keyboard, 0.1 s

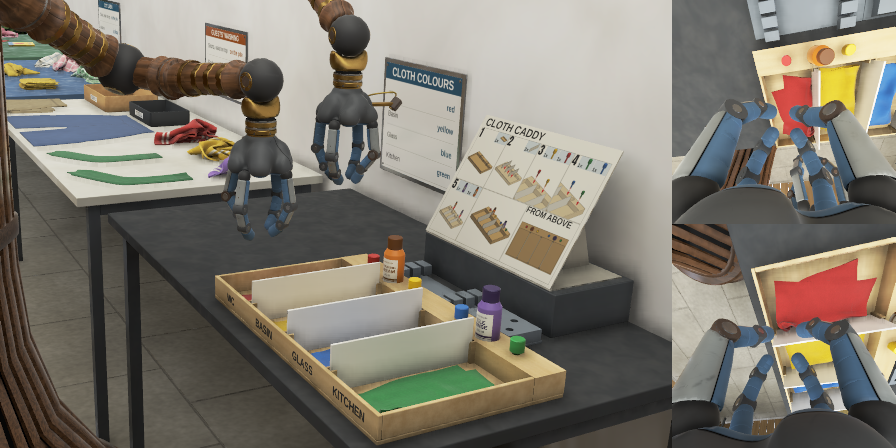R -131 515 1693, 0 100 -1, 89 0 -45, 43, tips 0 -33 178, 38 0 182, 0 30 179, -38 0 181. L 33 440 1835, 0 100 0, 91 0 -42, 30, tips 0 25 179, 28 0 179, 0 -25 178, -28 0 179. Base. Camera 1521, 1 29 96, 100 -3 0

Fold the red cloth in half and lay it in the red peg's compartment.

R> z14 index 5 0 2 middle 0 1 -1 ring -5 0 2
